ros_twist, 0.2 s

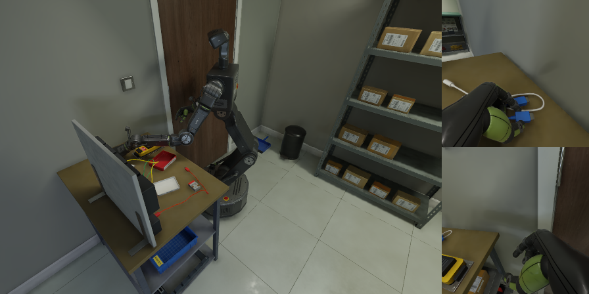R 323 95 120, 38 59 -71, 85 -53 0, 19, tips 15 23 124, 15 71 125, 6 43 74, -10 41 66, -21 39 59. L 622 436 15, 45 -44 -77, -70 -72 0, 5, tips 16 -33 124, 20 -61 126, 6 -45 63, -10 -42 56, -22 -42 51. Base. Camera -226 1385 909, 14 -79 -60, -98 -20 3

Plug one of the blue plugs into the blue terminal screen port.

right_twist: {linear: {x: 0.002, y: 0.000, z: -0.001}, angular: {x: 0.00, y: 0.00, z: 0.00}}
right_gripper: {position: 0.018}
right_thumb: {thumb_x: 0.000, thumb_y: 0.000, thumb_z: 0.000}
right_index: {index_x: 0.000, index_y: 0.000, index_z: 0.000}
right_middle: {middle_x: 0.000, middle_y: 0.000, middle_z: 0.000}
right_ring: {ring_x: 0.000, ring_y: 0.000, ring_z: 0.000}
right_little: {little_x: 0.000, little_y: 0.000, little_z: 0.000}
left_twist: {linear: {x: 0.003, y: -0.003, z: 0.064}, angular: {x: 0.00, y: 0.00, z: 0.00}}
left_gripper: {position: 0.000}
left_thumb: {thumb_x: 0.004, thumb_y: 0.035, thumb_z: 0.017}
left_index: {index_x: -0.002, index_y: -0.028, index_z: 0.021}
left_middle: {middle_x: 0.000, middle_y: 0.000, middle_z: 0.000}
left_ring: {ring_x: 0.000, ring_y: 0.000, ring_z: 0.000}
left_little: {little_x: 0.000, little_y: 0.000, little_z: 0.000}
cmd_vel: {linear: {x: 0.000, y: 0.000}, angular: {z: 0.00}}
